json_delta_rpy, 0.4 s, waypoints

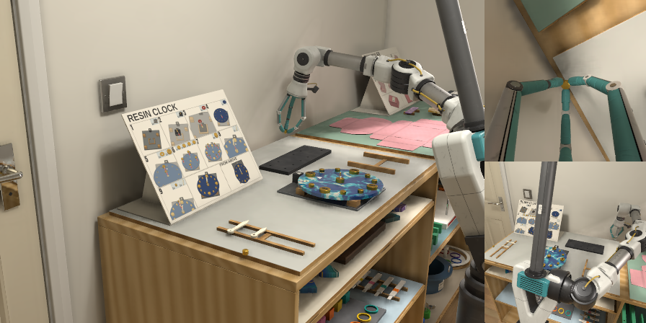R 875 -285 881, 28 2 -96, -57 81 -15, 11, tips 0 -11 199, 11 6 199, -11 7 199. Base. Camera -316 1467 1418, 60 -74 -30, -78 -63 0

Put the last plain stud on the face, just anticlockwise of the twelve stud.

{"arm": {"position": {"x": -73.8, "y": 40.8, "z": 58.6}, "rotation": {"roll": -0.1, "pitch": 1.0, "yaw": -0.1}, "grip": 0.00, "thumb": {"thumb_x": 0.0, "thumb_y": 7.3, "thumb_z": -2.2}, "index": {"index_x": -8.9, "index_y": -5.6, "index_z": -3.4}, "middle": {"middle_x": 10.4, "middle_y": -7.1, "middle_z": -4.2}}, "base": {"forward": 0.0, "left": 0.1, "turn_left": 0.0}}
